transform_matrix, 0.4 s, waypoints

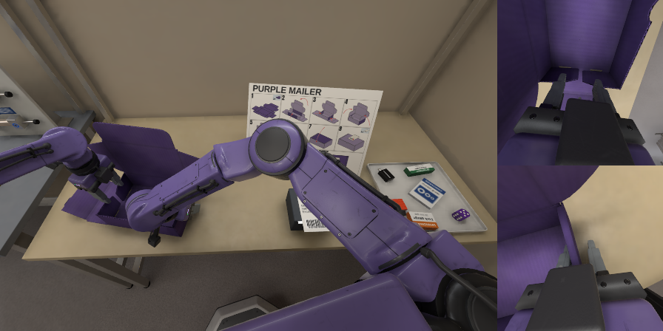R 473 69 24, 39 -34 -85, -52 -85 10, 30. L 564 290 82, 1 0 -100, -86 51 -1, 53. Base. Head -16 52. Camera 117 -24 643, 59 -17 -79, -27 -96 0
right matrix: 0.757 -0.521 0.394 0.473 -0.404 -0.848 -0.343 0.069 0.513 0.101 -0.852 0.024; gripper: 0.030
left matrix: -0.507 -0.862 0.008 0.564 -0.862 0.507 -0.004 0.290 -0.001 -0.009 -1.000 0.082; gripper: 0.053
base: 0.000 0.000 0.000
head: -0.278 0.908

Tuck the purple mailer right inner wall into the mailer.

right matrix: 0.740 -0.500 0.451 0.478 -0.400 -0.865 -0.303 0.072 0.541 0.044 -0.840 0.028; gripper: 0.026
left matrix: -0.504 -0.864 0.003 0.565 -0.863 0.504 -0.010 0.292 0.007 -0.008 -1.000 0.075
head: -0.275 0.906
